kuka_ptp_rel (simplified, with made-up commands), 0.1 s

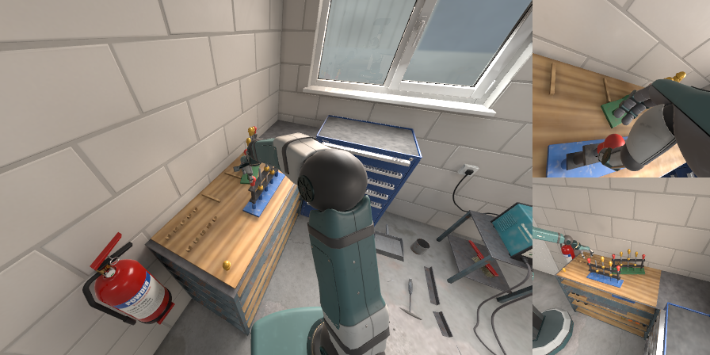R joints -19 24 94 23 -2, 645 214 260, 3 -1 -100, 94 35 3, 48, tips 15 15 124, 24 79 125, 6 78 125. Torso joints 651. Base. Head -3 41. Camera 24 168 781, 76 -4 -65, -6 -100 0

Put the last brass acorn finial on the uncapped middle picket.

PTP_REL {A1 -0.03, A2 -0.48, A3 -0.52, A4 0.99, A5 0.02}
GRIP(40.5)
SET_thumb({thumb_x 0.0, thumb_y 4.0, thumb_z 0.0})
SET_index({index_x 0.0, index_y -2.0, index_z 0.0})
SET_middle({middle_x -1.0, middle_y -2.0, middle_z 0.0})
